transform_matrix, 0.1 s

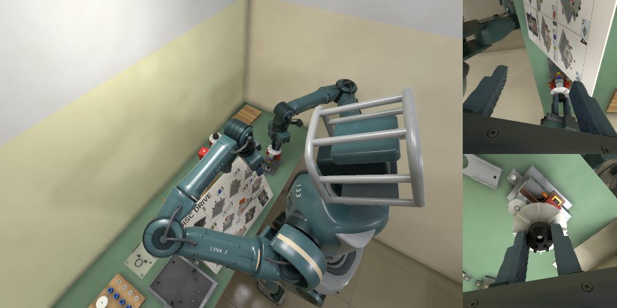R 346 -209 160, 0 0 -100, -89 45 0, 27. L 298 45 333, -7 -28 -96, 97 -25 0, 72. Base. Camera 66 405 958, 40 -44 -80, -75 -66 -1
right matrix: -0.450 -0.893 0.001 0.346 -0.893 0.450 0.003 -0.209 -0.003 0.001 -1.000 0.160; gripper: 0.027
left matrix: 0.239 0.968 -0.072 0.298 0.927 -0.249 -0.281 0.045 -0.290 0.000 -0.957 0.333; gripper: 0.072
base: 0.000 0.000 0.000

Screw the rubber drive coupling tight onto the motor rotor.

right matrix: -0.801 -0.598 0.002 0.346 -0.598 0.801 0.002 -0.208 -0.003 0.001 -1.000 0.157; gripper: 0.000
left matrix: 0.239 0.968 -0.073 0.299 0.927 -0.249 -0.280 0.045 -0.290 0.000 -0.957 0.333
